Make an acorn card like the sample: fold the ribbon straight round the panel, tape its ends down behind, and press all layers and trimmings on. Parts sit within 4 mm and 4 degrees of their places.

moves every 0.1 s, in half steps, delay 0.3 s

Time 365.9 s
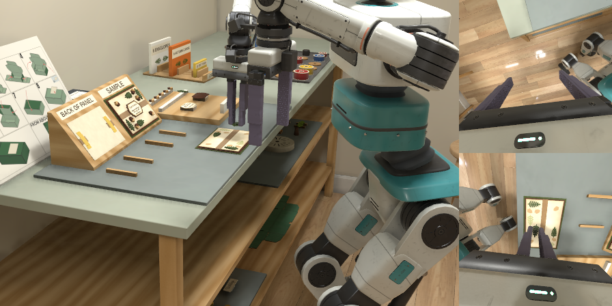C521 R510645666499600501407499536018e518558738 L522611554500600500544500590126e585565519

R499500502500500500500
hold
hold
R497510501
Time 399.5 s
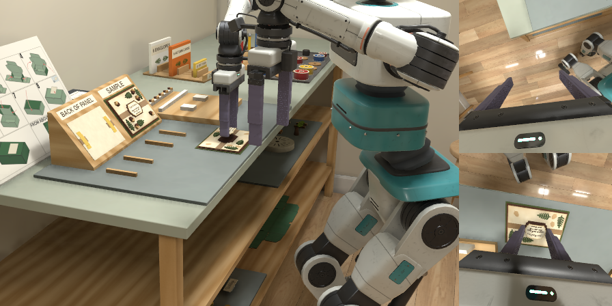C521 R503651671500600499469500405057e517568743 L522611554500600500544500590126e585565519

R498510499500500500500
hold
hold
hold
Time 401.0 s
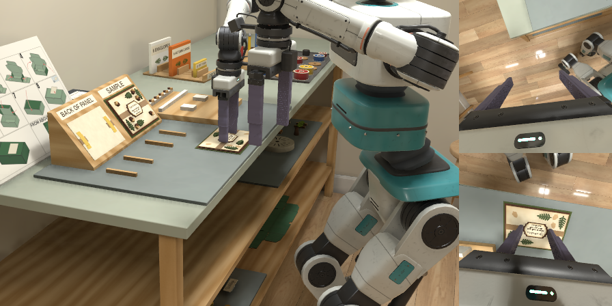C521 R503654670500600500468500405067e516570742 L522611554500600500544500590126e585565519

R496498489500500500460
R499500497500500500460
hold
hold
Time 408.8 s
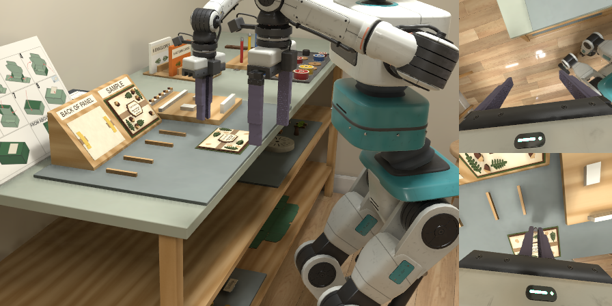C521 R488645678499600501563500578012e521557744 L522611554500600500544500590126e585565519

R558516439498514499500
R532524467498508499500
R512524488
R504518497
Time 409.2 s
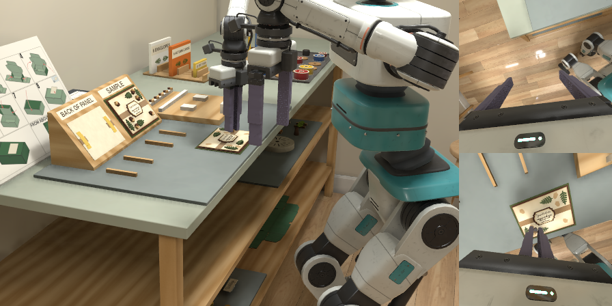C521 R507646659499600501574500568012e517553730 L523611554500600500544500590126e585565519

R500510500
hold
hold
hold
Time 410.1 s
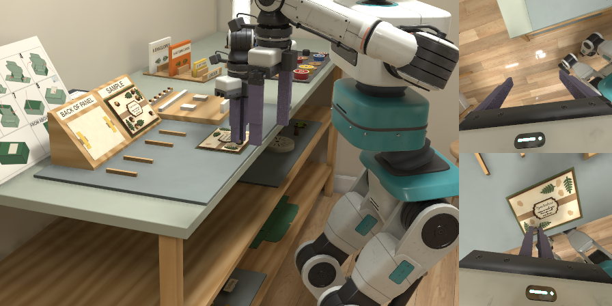C521 R509653656500600500575500566012e515555725 L523611554500600500544500590126e585565519

hold
hold
R500500500500498500510
R500500500500498500505
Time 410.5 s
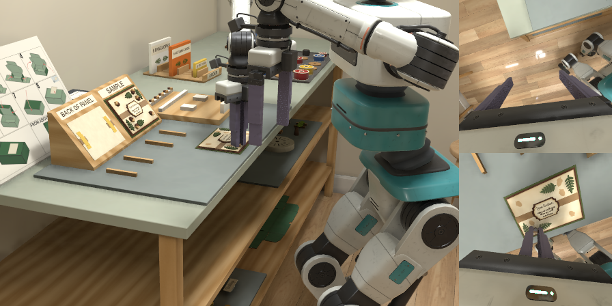C521 R509655656500600500575500566012e515557725 L522611554500600500544500590126e585565519

hold
hold
hold
hold
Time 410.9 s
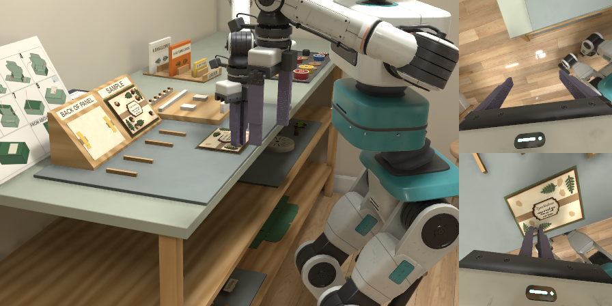C521 R509655656500600500574500567012e515557725 L522611554500600500544500590126e585565519

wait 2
R500496500
R500492500
R501492498
R501494498
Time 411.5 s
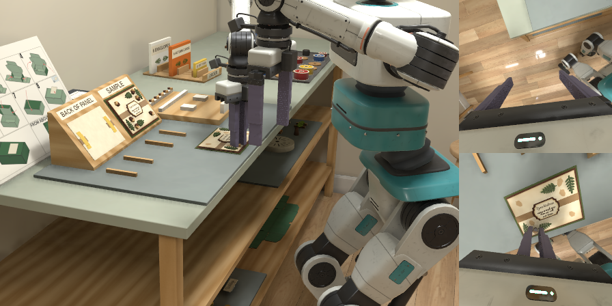C521 R509655656500600500574500567017e515557725 L522611554500600500544500590126e585565519

R500496500500500500483
hold
hold
hold
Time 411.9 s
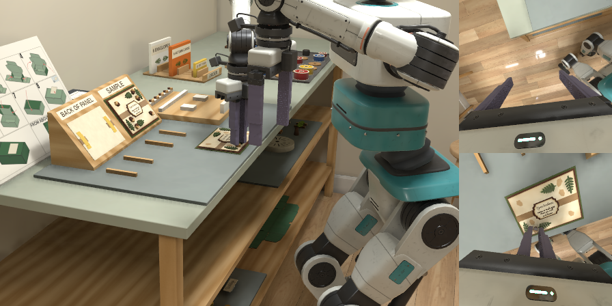C521 R509653656500600500574500567017e515556725 L522611554500600500544500590126e585565519

hold
hold
R500506500
R500514500
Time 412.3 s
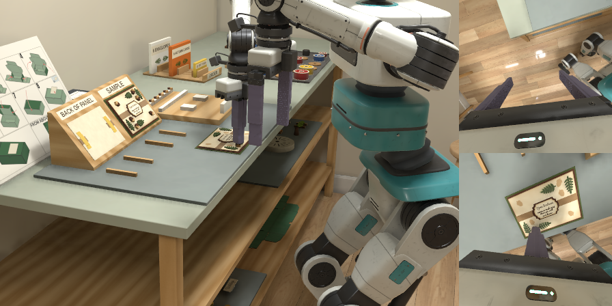C521 R509653656500600500574500567000e515556725 L522611554500600500544500590126e585565519

R500514500
R500510500
hold
hold
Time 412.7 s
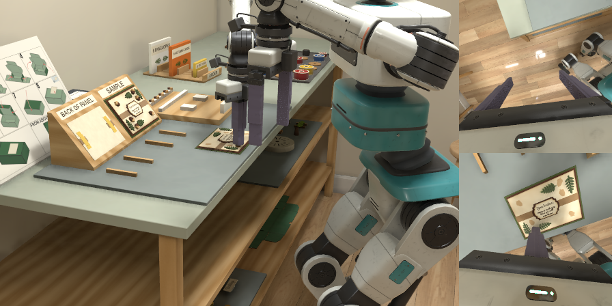C521 R509654656500600500575500567000e515556725 L523611554500600500544500590126e585565519

R500498500
R496486503501500498527
R485472517500498500500
R468466538500492500500
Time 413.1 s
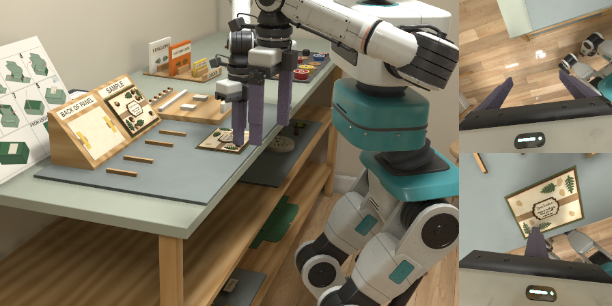C521 R509654656500600500575500567000e515556725 L523611554500600500544500590126e585565519

R444474569500486500500e519496562
R424486592500482500500e523506576
R414492603500480500500e523516576
R413492606500480500500e524516565
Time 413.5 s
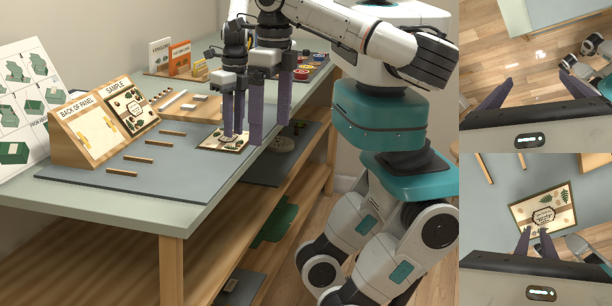C521 R504648662500600500572500570027e516555730 L523611554500600500544500590126e585565519

R413490606502478501500e522518555
R413490605502478501500e517520542
R413492605502478501500
R413492605502478501500
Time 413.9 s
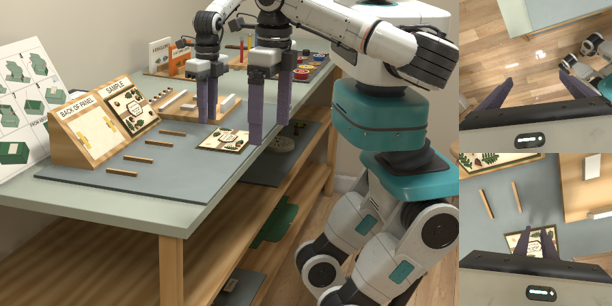C521 R486646685501600499561500579027e521558746 L522611554500600500544500590126e586565519

R412490604501478503500
R412490604501478503500
R413490605502480501500
R416492599502480501500
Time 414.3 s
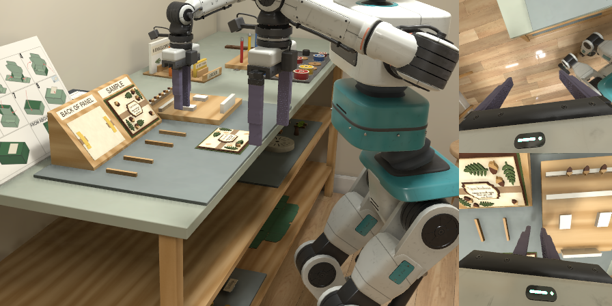C521 R467644708501600500547500588027e524562753 L522611554500600500544500590126e586565519

R430500579501482503500
R451510554501488503500
R473516527
R488516505
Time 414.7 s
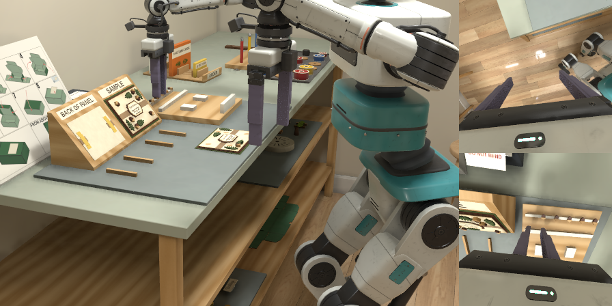C521 R449642730501600499533500594027e521567750 L522611554500600500544500590126e585565519

R496510498502498501500
R499504497502498501500
hold
hold
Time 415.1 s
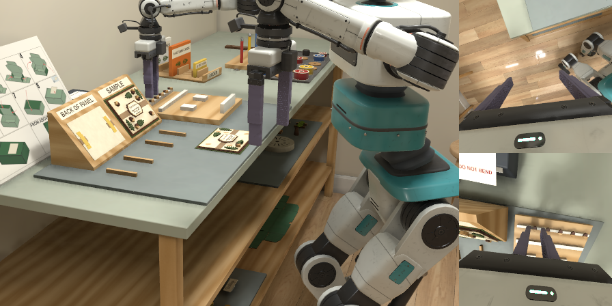C521 R444645736500600499530500596027e518572746 L522611554500600500544500590126e585565519

R499510497
R499518497
R499516497
hold
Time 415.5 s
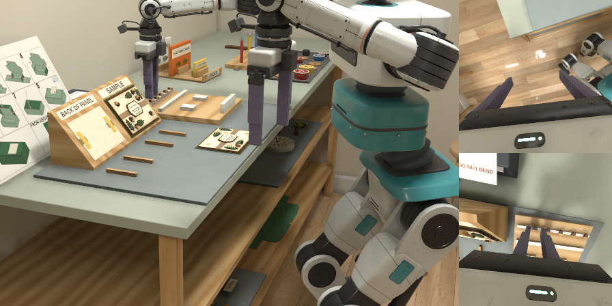C521 R444646736500600500529500596027e518572746 L522611554500600500544500590126e585565519

R500502500
R500500500500500500481
hold
R500500500
hold
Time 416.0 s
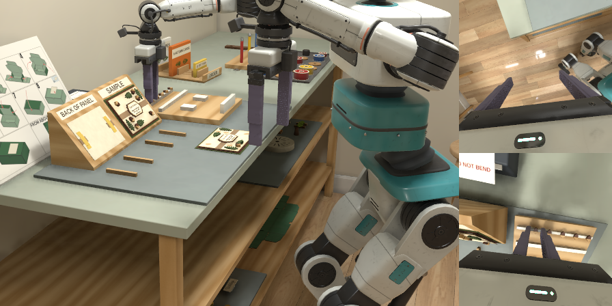C521 R444649735500600500529500596027e517573745 L522611554500600500544500590126e585565519

hold
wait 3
R500488500
R504476495500492500500
R525478476500464500500
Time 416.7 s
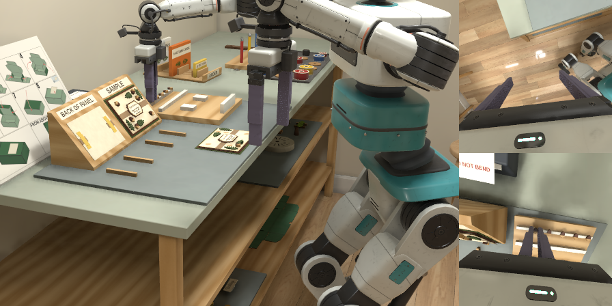C521 R444649735500600500529500596012e517573745 L522611554500600500544500590126e585565519

R549488455500432500500e527472540
R565496440500410500500
R574502431498398499500
R575504428499394497500
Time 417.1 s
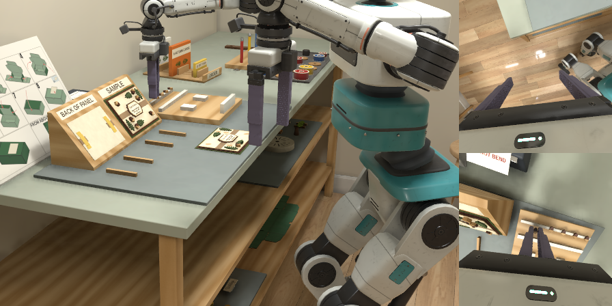C521 R447645732500600501510499599012e519571748 L522611554500600500544500590126e585565519

R576504426499392497500
R576504426499392497500e510494512
R577506429499392497500e506490505
R578504427499392497500
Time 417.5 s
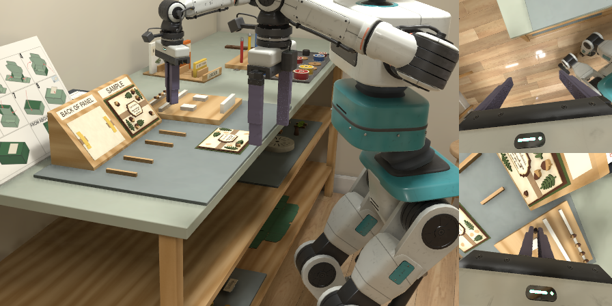C521 R463645717499600501438499578012e525567757 L522611554500600500544500590126e585565519

R575504428498392499500
R575504428498394499500
R574506431501398498500
R559512442501414498500
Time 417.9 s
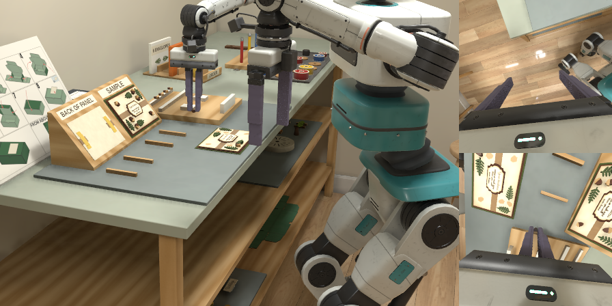C521 R480646701499600500400499507012e527566758 L522611554500600500544500590126e585565519

R543518458499438497500e488498483
R524520478498466499500e494498490
R508516493e495508496
R500512500e498508499
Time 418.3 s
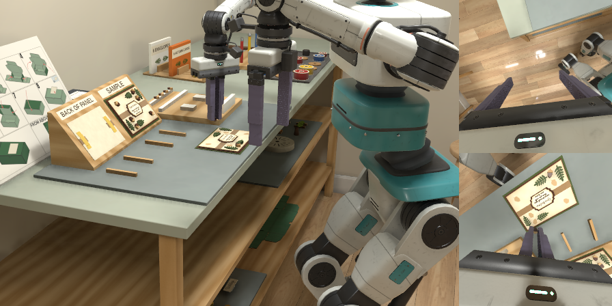C521 R494648687500600500419500441012e524566755 L523611554500600500544500590126e585565519

hold
hold
R500498500
R500500500
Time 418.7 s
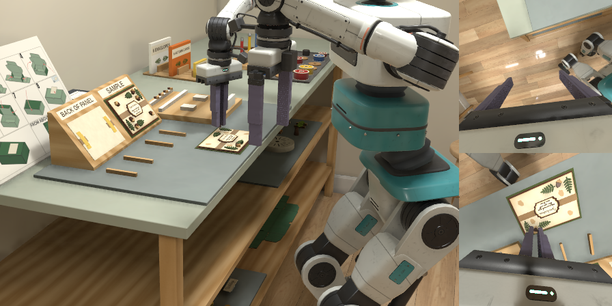C521 R496651685500600500425500433012e523567754 L522611554500600500544500590126e585565519

R500510500
R500520500
R499520497
R498512499500502500500
hold
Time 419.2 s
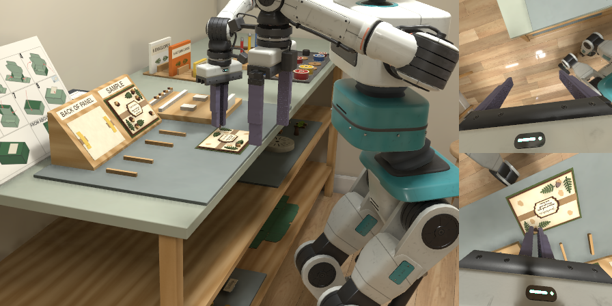C521 R496652685500600500425500434012e523567754 L522611554500600500544500590126e585565519

hold
hold
R500500500500500500510
R500500500500500500505
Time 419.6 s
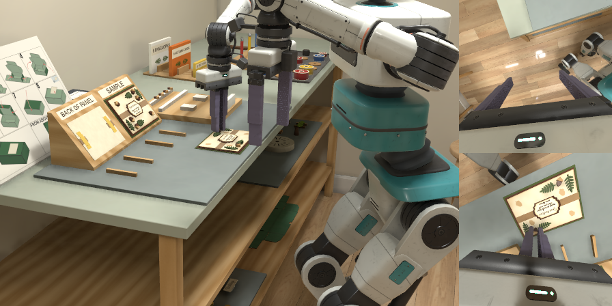C521 R496655685500600500425500434012e523569753 L522611554500600500544500590126e585565519

hold
hold
hold
hold
R500496500
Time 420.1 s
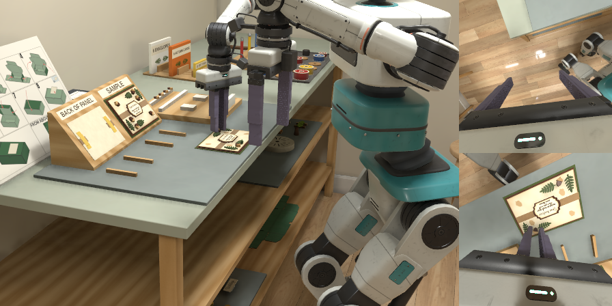C521 R496655685500600500425500434018e523569753 L522611554500600500544500590126e585565519

R500492500
R500490500
hold
R500498500500500500483
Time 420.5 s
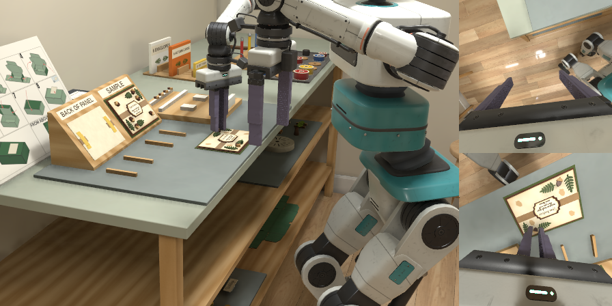C521 R496654685500600500425500434017e523568753 L522611554500600500544500590126e585565519

hold
hold
hold
R500504500
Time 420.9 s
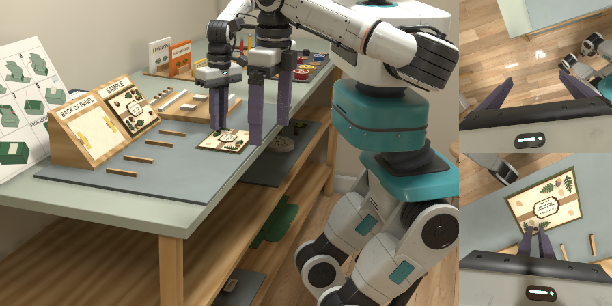C521 R496653685500600500425500434015e523568753 L522611554500600500544500590126e585565519

R500512500
R500516500
hold
hold
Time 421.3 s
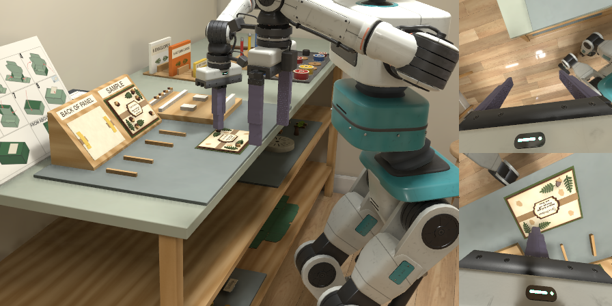C521 R496654685500600500425500434000e523568753 L522611554500600500544500590126e585565519

hold
R500496500
R496484507501506498527
R477476533500534500500
R457476561500566500500
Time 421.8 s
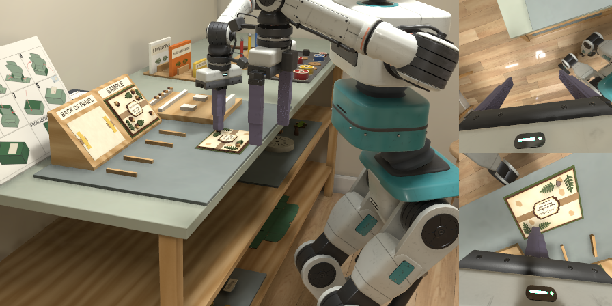C521 R496654685500600500425500434000e523569753 L523611554500600500544500590126e585565519

R444482584500590500500e530494539
R434486595500602500500e528494534
R430486597500608500500
R431488600500608500500
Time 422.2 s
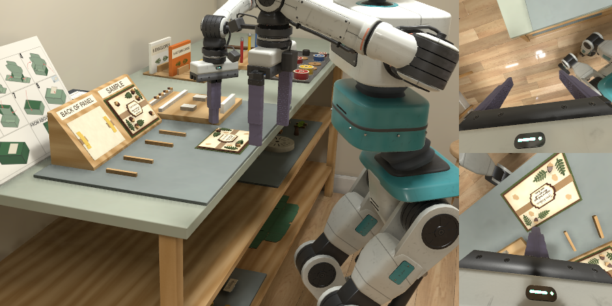C521 R491650692500600500410500456004e526568757 L523611554500600500544500590126e585565519

R431488600502608501500
R429488599502608501500
R429486599502606501500e497498496
R429486599502606501500e489494486
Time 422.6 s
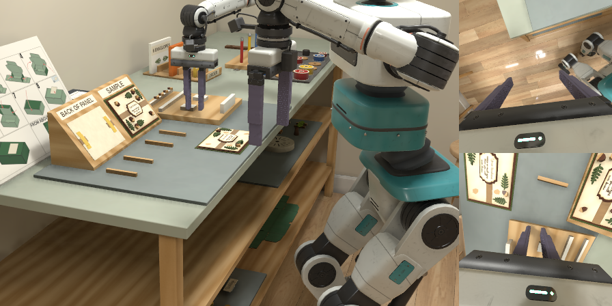C521 R476647713501600499406501534027e531568764 L522611554500600500544500590126e585565519

R430486597502606501500
R432490594502604501500
R444498578502586501500
R459506556504562502500
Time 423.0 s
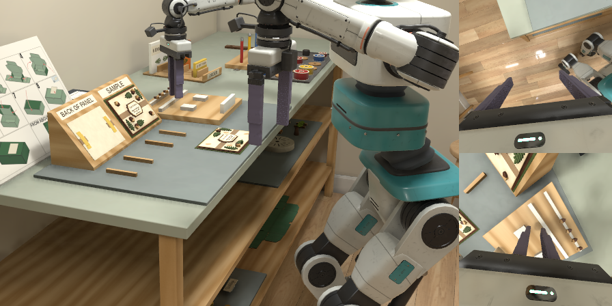C521 R461644736501600499461501592027e530568763 L522611554500600500544500590126e586565519

R477514529504532502500
R491518509
R498512499
hold
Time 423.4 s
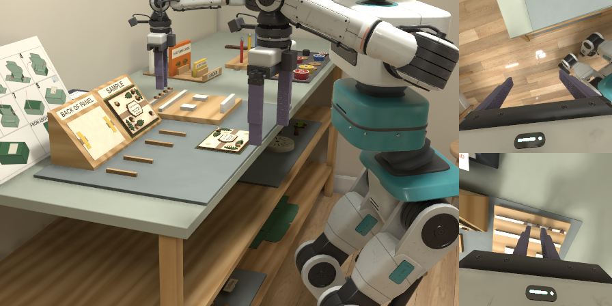C521 R449643753501600499525501597027e524571755 L522611554500600500544500590126e585565519

hold
hold
R500510500
R501518498
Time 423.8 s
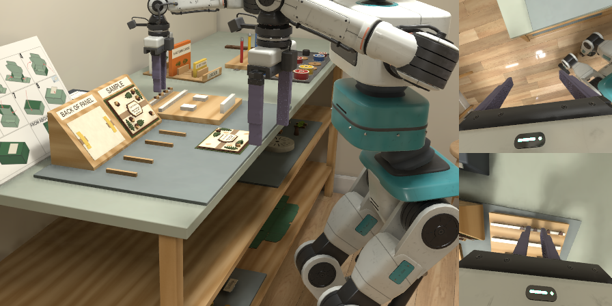C521 R448646754500600500529500596027e523572755 L522611554500600500544500590126e585565519

R501516498
R500508500
hold
R500500500500500500481
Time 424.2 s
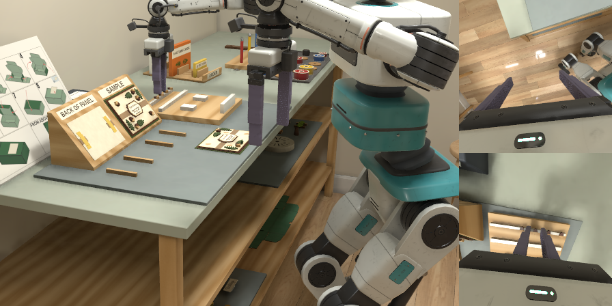C521 R448648754500600500529500596027e523573755 L522611554500600500544500590126e585565519

hold
hold
hold
hold
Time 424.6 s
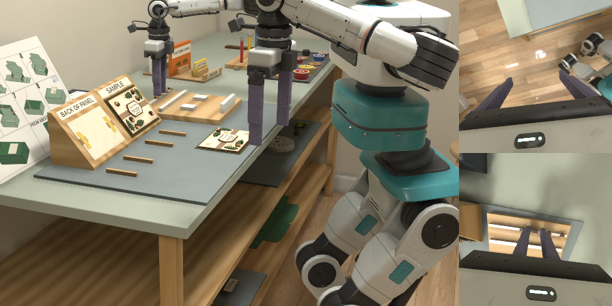C521 R448649754500600500529500596027e523573755 L522611554500600500544500590126e585565519

hold
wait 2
R500480500
R504462495500494500500
R522460473500462500500
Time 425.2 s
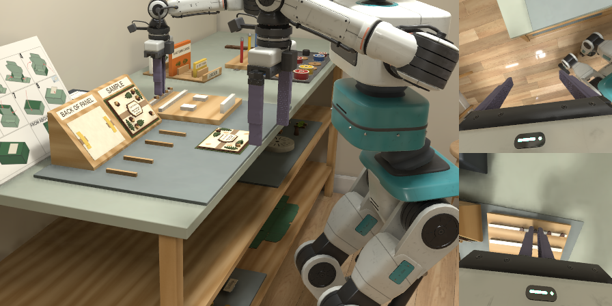C521 R448649754500600500529500596012e523573755 L522611554500600500544500590126e585565519

R541470447498426499500
R550484433498406499500e533478534
R555498429498400499500
R557504428499398497500
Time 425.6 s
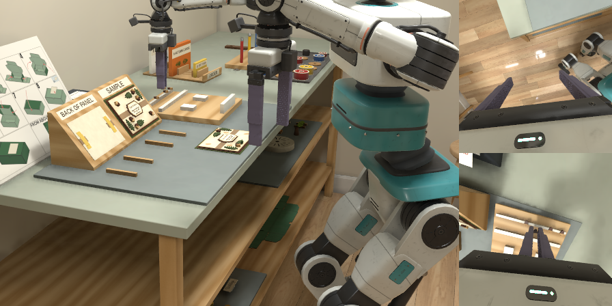C521 R451642749500600500509500600012e525570757 L522611554500600500544500590126e585565519

R557504428501398498500
R556502427498398499500
R556502427498398499500
R557504428499398497500e504494502
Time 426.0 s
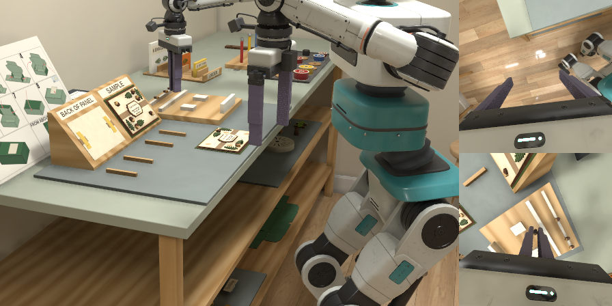C521 R462641736500600500445500584012e531567764 L523611554500600500544500590126e585565519

R557504428501398498500e499492497
R556502427499398497500e493496492
R556504427499398497500e488498488
R556504427498398499500e486500484
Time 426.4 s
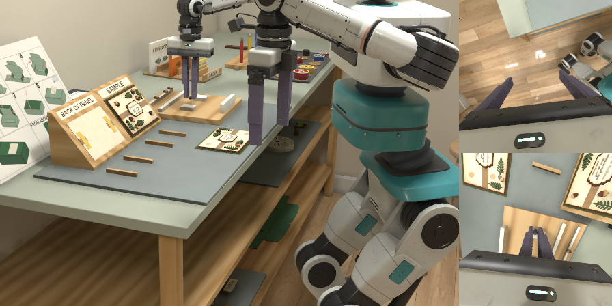C521 R476642718500600500401500511012e533567766 L522611554500600500544500590126e585565519

R556502427498398499500e485496481
R557502430500398500500e482494478
R555504429500398500500e476496471
R554514431501402498500e472502466
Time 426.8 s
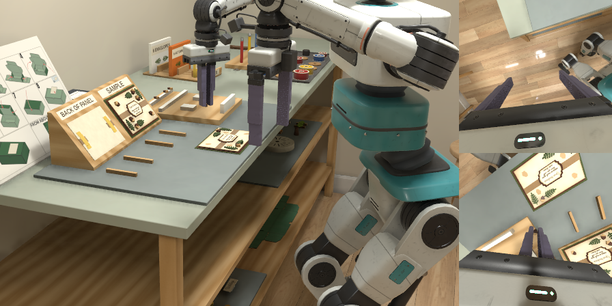C521 R488642702500600500422500438012e531566764 L522611554500600500544500590126e585565519

R549526437499412497500e471506464
R530536461498444499500
R511540487498480499500
R501528498
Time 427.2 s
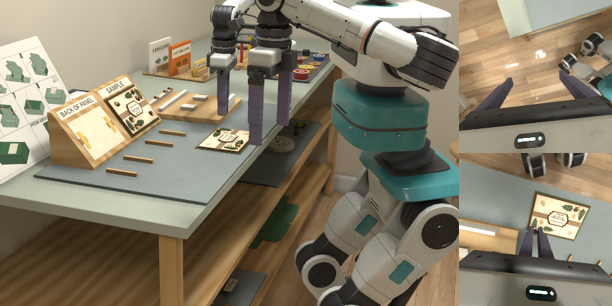C521 R500644687500600501486501401012e526565757 L522611554500600500544500590126e585565519

R500510500500500500500
hold
hold
R500510500
